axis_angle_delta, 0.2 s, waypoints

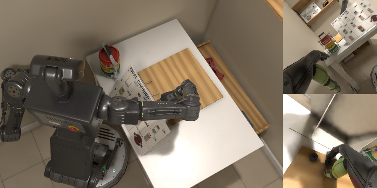R 285 -427 24, 0 0 -100, -53 85 0, 39, tips 15 19 124, 24 74 125, 7 74 125, -10 40 66, -21 39 59. L 232 251 144, 21 -31 -93, -55 75 -37, 96, tips 15 12 123, 21 -106 124, 4 -106 125, -13 -107 122, -28 -104 102. Base. Camera -356 -372 1650, 39 6 -92, 24 -97 4

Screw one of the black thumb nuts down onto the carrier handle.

right position: 0.0 0.0 0.1; rotation: 0.93 0.34 -0.10 0.2; gripper: 3.9; thumb: 0.0 0.0 0.0; index: 0.0 0.0 0.0; middle: 0.0 0.0 0.0; ring: 0.0 0.0 0.0; little: 0.0 0.0 0.1
left position: 0.0 -0.1 0.0
base: 0.0 0.0 0.0
